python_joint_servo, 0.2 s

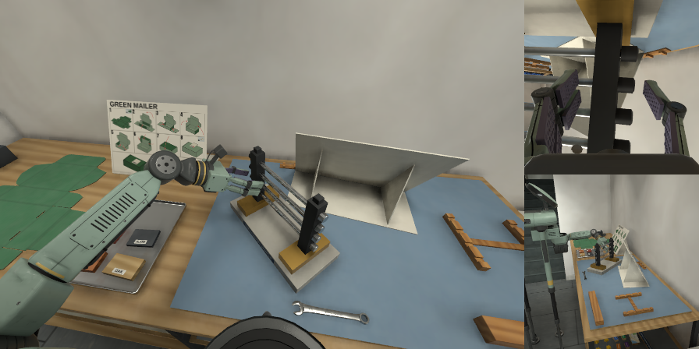R joints -92 86 83 117 49 52 45, 685 55 152, 41 -77 -50, 86 50 -7, 76. Torso joints 606. Base. Camera 240 3 563, 75 3 -66, 3 -100 0
arm.servo_j([-1.609, 1.502, 1.446, 2.047, 0.850, 0.912, 0.777])
arm.gripper.move(0.076)
torso.move(0.606)
base.move(0.000, 0.000, 0.000)

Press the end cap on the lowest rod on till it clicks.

arm.servo_j([-1.625, 1.475, 1.471, 2.046, 0.866, 0.917, 0.804])
